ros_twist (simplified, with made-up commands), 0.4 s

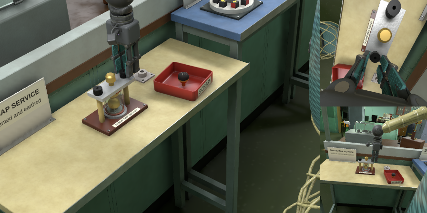R 704 40 133, 1 1 -100, 98 -20 0, 30. Base. Camera 11 1174 918, 38 -72 -58, -90 -43 -6

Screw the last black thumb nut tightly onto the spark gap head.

twist: {linear: {x: 0.026, y: 0.006, z: -0.001}, angular: {x: -0.02, y: -0.01, z: 1.91}}
gripper: {position: 0.030}
cmd_vel: {linear: {x: 0.000, y: 0.000}, angular: {z: 0.000}}
